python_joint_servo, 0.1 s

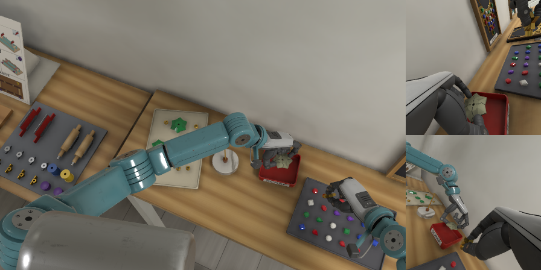R joints 69 75 -86 108 120 -21 -33, 461 -248 1051, 11 41 -91, 75 56 34, 0, tips 16 38 124, 17 55 125, 6 45 63. L joints 53 -2 -53 58 47 -54 10, 537 -98 952, -16 -24 -96, -80 60 -1, 25, tips 17 -20 106, 16 -74 108, 7 -45 63. Torso joints 416. Base. Camera 68 -161 2038, 37 25 -89, 45 -89 -7
right.servo_j([1.206, 1.312, -1.508, 1.888, 2.103, -0.360, -0.576])
right.gripper.move(0.000)
right.move_thumb(0.016, 0.038, 0.124)
right.move_index(0.017, 0.055, 0.125)
right.move_middle(0.006, 0.045, 0.063)
left.servo_j([0.932, -0.039, -0.927, 1.009, 0.829, -0.943, 0.180])
left.gripper.move(0.025)
left.move_thumb(0.017, -0.020, 0.106)
left.move_index(0.016, -0.074, 0.108)
left.move_middle(0.007, -0.045, 0.063)
torso.move(0.416)
base.move(0.000, 0.000, 0.000)

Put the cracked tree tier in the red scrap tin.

right.gripper.move(0.001)
right.move_thumb(0.017, 0.047, 0.122)
right.move_index(0.018, 0.047, 0.122)
right.move_middle(0.006, 0.045, 0.062)
left.servo_j([0.931, -0.040, -0.938, 0.994, 0.837, -0.925, 0.175])
left.gripper.move(0.010)
left.move_thumb(0.016, -0.025, 0.105)
left.move_index(0.017, -0.068, 0.105)
